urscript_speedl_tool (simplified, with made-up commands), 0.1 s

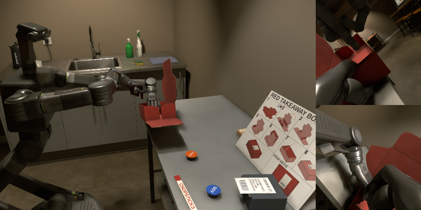R -112 562 1402, 31 95 -3, 86 -27 44, 0, tips 21 45 80, 17 47 124, 6 44 74, -10 40 66, -23 38 60. L -61 666 1391, 5 88 -47, -5 48 88, 2, tips 18 -44 121, 21 -62 126, 4 -61 125, -12 -61 121, -28 -59 109. Base. Camera 1530, -1 40 92, 100 3 0

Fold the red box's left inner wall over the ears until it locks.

right: speedl(in_tool([-0.003, 0.000, 0.001, 0.00, 0.00, 0.00]), a=5)
right: rq_move(254)
right: set_thumb([0.000, 0.000, 0.000])
right: set_index([0.000, 0.000, 0.000])
right: set_middle([0.000, 0.000, 0.000])
right: set_ring([0.000, 0.000, 0.000])
right: set_little([0.000, 0.000, 0.000])
left: speedl(in_tool([0.000, 0.000, 0.000, 0.00, 0.00, 0.00]), a=5)
left: rq_move(255)
left: set_thumb([0.000, 0.000, 0.000])
left: set_index([0.000, 0.000, 0.000])
left: set_middle([0.000, 0.000, 0.000])
left: set_ring([0.000, 0.000, 0.000])
left: set_little([0.000, 0.000, 0.000])
set_base([0.000, 0.000, 0.00])
